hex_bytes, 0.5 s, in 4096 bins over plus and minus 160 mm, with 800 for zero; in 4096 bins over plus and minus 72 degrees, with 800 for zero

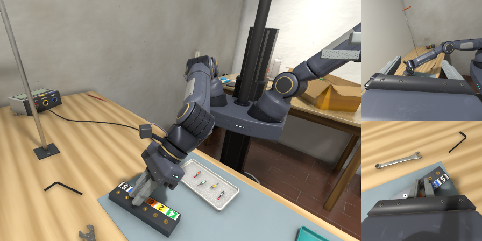R -79 359 311, -56 77 -32, -49 0 87, 14. L 339 16 421, -95 7 30, 30 32 90, 110. Camera 405, 3 45 89, 100 -7 0

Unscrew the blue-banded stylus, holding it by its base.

8017F77FD804801801EF4803803800800800800000
